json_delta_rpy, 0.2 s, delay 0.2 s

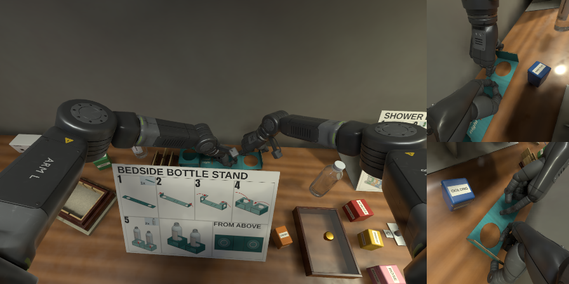R 557 -191 11, 22 -35 -91, 5 94 -34, 28, tips 16 16 107, 17 73 107, 6 43 74, -10 40 67, -22 39 60. L 474 -57 23, -28 -1 -96, -77 60 22, 0, tips 33 -78 95, 28 -110 121, 5 -40 64, -10 -38 59, -22 -37 55. Base. Camera 69 -3 672, 64 -2 -76, -2 -100 0

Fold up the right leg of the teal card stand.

{"right": {"position": {"x": 0.5, "y": 10.5, "z": -3.9}, "rotation": {"roll": 7.7, "pitch": -0.3, "yaw": 0.0}, "grip": 0.32}}
